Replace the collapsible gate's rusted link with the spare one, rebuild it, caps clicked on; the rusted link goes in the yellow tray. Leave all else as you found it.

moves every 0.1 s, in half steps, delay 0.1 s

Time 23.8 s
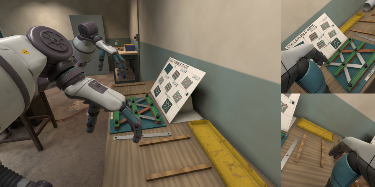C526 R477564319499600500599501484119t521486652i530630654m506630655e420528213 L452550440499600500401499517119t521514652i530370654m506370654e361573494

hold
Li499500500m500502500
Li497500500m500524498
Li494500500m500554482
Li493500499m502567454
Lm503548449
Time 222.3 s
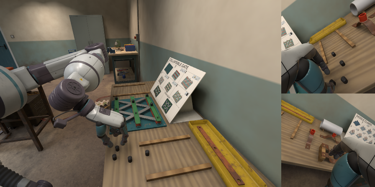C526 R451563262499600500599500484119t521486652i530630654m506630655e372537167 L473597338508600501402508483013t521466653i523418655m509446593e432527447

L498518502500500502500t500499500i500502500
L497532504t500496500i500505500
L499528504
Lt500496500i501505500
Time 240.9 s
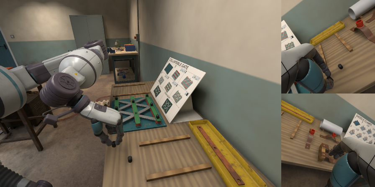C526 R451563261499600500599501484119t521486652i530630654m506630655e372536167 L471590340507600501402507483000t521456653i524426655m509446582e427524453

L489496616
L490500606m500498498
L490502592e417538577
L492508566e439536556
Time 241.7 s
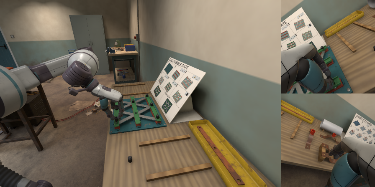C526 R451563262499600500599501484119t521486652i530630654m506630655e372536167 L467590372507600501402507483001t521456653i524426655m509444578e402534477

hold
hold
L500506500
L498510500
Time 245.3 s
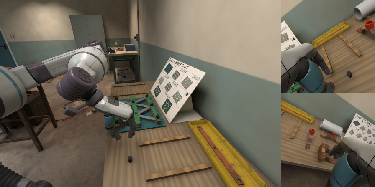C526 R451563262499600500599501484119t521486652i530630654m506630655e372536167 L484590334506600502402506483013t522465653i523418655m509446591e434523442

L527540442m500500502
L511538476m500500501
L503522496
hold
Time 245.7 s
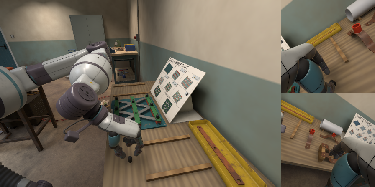C526 R451563262499600500599501484119t521486652i530630654m506630655e372536167 L487597326506600502402507483013t522466653i523418655m509446592e440525433

hold
hold
hold
hold
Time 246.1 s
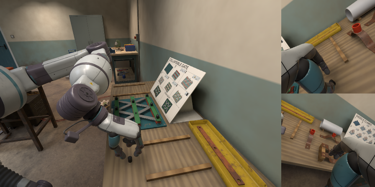C526 R451563262499600500599501484119t521486652i530630654m506630655e372536167 L487597326507600501402507483013t522466653i523418655m509446592e440525433

L497518504t500497500i500503500
L495534507t500495500i500505500
L497528504
L500512502t500496500i501505500
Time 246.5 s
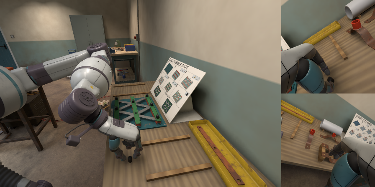C526 R451563262499600500599501484119t521486652i530630654m506630655e372536167 L487602327507600501402507483007t522461653i523423655m509446593e440527434

Lt500496500i501505500
Lt500496500i501505500
Lt500501500i500501500
Lt500496499i500504499m500500499
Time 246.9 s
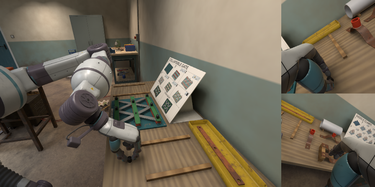C526 R451563262499600500599500484119t521486652i530630654m506630655e372536167 L487602327507600501402507483004t522460654i524426655m509446593e440528434

Lt501492497i501508497m500500496
Lt501488496i502511496
Lt501489497m500500496
L500498500t501489497i502511497m500500496
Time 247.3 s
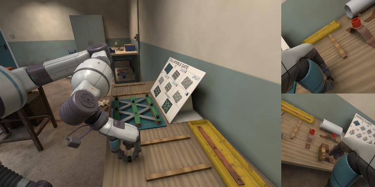C526 R451563262499600500599501484119t521486652i530630654m506630655e372536167 L487602327507600501402507483002t522458653i524427654m509445589e440528434

L500484500m500500496
L501468506m500500496e492490513
L499448526m500500496e478488535
L501440554
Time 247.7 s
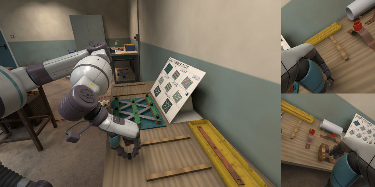C526 R451564261499600500599501484119t521486652i530630654m506630655e372536167 L487596329507600501402507483002t521458653i525427655m509445583e438526437

L505452588m500500496
L507476616e427510606
L507494630e418530612
L507500632500500500500m500499498e413536604
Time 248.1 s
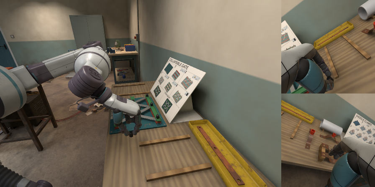C526 R451563262500600500599500484119t521486652i530630654m506630655e372536167 L488589352507600501402507483002t521458653i525427655m509445580e423527458

L509502630e408534597
L508500626e406534587
L506502620e411538574
L506504608e418536563
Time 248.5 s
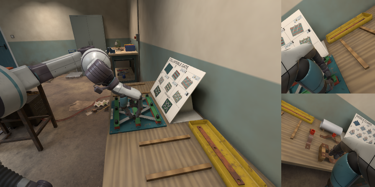C526 R451563262500600500599500484119t521486652i530630654m506630655e372536167 L489589380507600501402507483002t521458653i525427655m509444578e403535477

L506504580e441528542
L504506550
L503506522
L501504506
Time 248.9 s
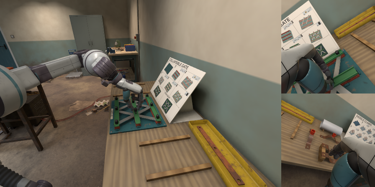C526 R451563262499600500599501484119t521486652i530630654m506630655e372536167 L490591392507600501402507483002t521458653i525427655m509444578e394539483

L500500500
hold
hold
L500502500t503489497
L500504498
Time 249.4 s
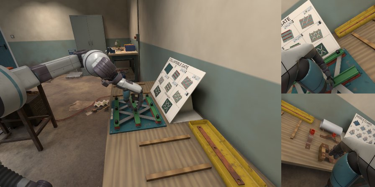C526 R451563262499600500599501484119t521486652i530630654m506630655e372536167 L490591392507600501402507483002t522458653i525427655m509444578e394539483

L500506498
L502506500
L500506500
L500506500
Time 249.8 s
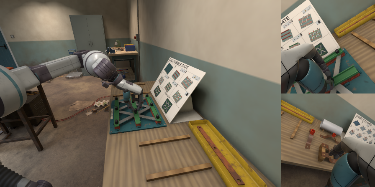C526 R451563262499600500599501484119t521486652i530630654m506630655e372536167 L490592392507600501402507483002t523458653i525428655m509444578e394540483

L500506500
L500506500
hold
hold
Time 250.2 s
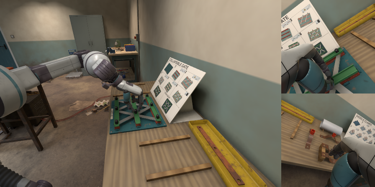C526 R451563262499600500599501484119t521486652i530630654m506630655e372536167 L490593392507600501402507483002t523458653i525427655m509444578e394540483

hold
L500506500t502483495i502516494m500500501
L500512500t502480494i502519493
L500514500i503520492
L500512500t503480493
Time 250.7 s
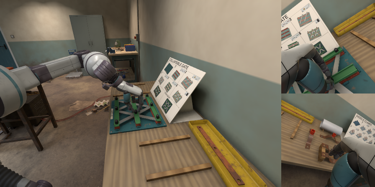C526 R451563262499600500599501484119t521486652i530630654m506630655e372536167 L490595392507600501402507483001t522458653i524428655m509444579e394540483

L500514500
L500516500
hold
L500514502
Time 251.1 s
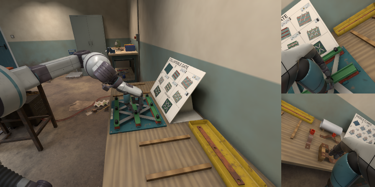C526 R451563262500600500599500484119t521486652i530630654m506630655e372536167 L490595392507600501402507483001t522457652i524427655m509444579e394540483

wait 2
L500510500t501490497i501510497
L500504500t499500500i500501500
L500500500t500501500i500499500
L500494500
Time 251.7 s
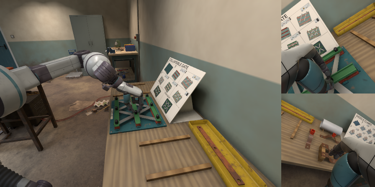C526 R451563262499600500599501484119t521486652i530630654m506630655e372536167 L490595392507600501402507483003t522459653i524426655m509444579e394540483

L498482500t501500500
L492466499t500501500i500500499
L473456497t500505500i499495500m500500501
L453450492500500502500t500509500i499491500m500502505
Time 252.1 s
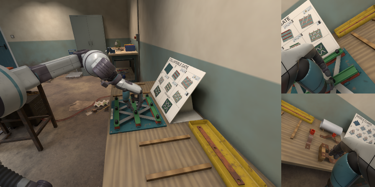C526 R451563262499600500599501484119t521486652i530630654m506630655e372536167 L488589392507600501402507483005t522460653i524425654m509444579e393539483

L430436487499500506500t500512500i499488500m500501504
L413424485499500508500t500512500i499488500m500501508e479490509
L409422484499500508500t499512500i498488500m500499506
L417428485501500508500t500512500i499489500m500500508
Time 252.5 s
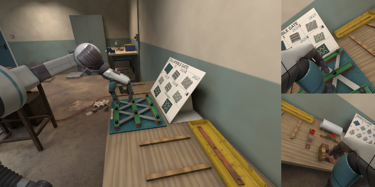C526 R451563262499600500599501484119t521486652i530630654m506630655e372536167 L470574388503600500402503483026t522474653i522410655m509446587e388536485

L438444488501500506500i499492500
L461464493
L481484496
L496496499501500504500m500500501
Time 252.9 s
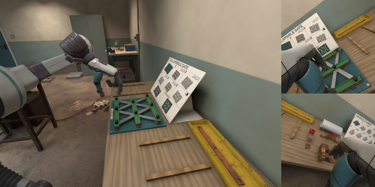C526 R451563262499600500599501484119t521486652i530630654m506630655e372536167 L461565387502600500401502483038t522482653i521402655m509446592e386534486

L500500500
hold
hold
hold
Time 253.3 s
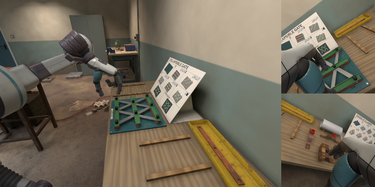C526 R451563262499600500599501484119t521486652i530630654m506630655e372536167 L461565387500600500401500483039t522483653i521402655m509446593e387533485

hold
hold
hold
hold
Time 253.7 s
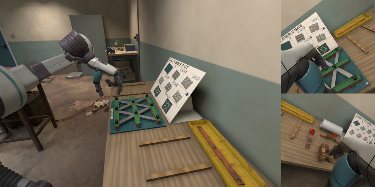C526 R451563262499600500599501484119t521486652i530630654m506630655e372536167 L461565387500600500401500483039t522483653i521402655m509446593e387533485

hold
hold
hold
hold
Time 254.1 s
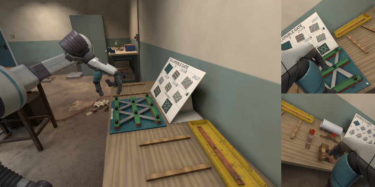C526 R451563262499600500599501484119t521486652i530630654m506630655e372536167 L461565387500600500401500483039t522483653i521402655m509446593e387533485

done
